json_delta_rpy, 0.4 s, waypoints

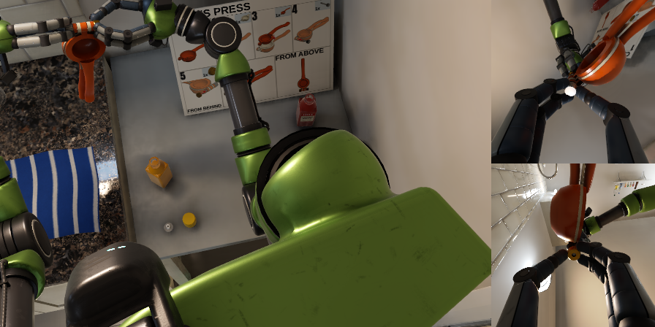R 632 -198 487, 29 92 27, -95 31 -4, 12, tips 0 -16 146, 12 13 147, -12 12 147. L 654 -138 506, -31 -92 -23, 72 -7 -69, 3, tips 0 11 144, 12 -13 146, -12 -5 146. Base. Camera 8 -57 1347, 26 -20 -94, -61 -79 0

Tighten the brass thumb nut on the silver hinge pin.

{"right": {"position": {"x": 0.1, "y": 0.1, "z": 0.0}, "grip": 0.00, "thumb": {"thumb_x": 0.0, "thumb_y": 23.0, "thumb_z": -11.5}, "index": {"index_x": 0.0, "index_y": -16.0, "index_z": -7.0}, "middle": {"middle_x": 0.0, "middle_y": -17.1, "middle_z": -8.2}}, "left": {"position": {"x": 0.0, "y": -0.2, "z": 0.5}, "rotation": {"roll": -0.1, "pitch": -0.1, "yaw": -0.1}, "grip": 0.00, "thumb": {"thumb_x": 0.0, "thumb_y": -17.7, "thumb_z": -8.8}, "index": {"index_x": 0.0, "index_y": 23.0, "index_z": -12.0}, "middle": {"middle_x": 0.0, "middle_y": 5.9, "middle_z": -2.5}}}
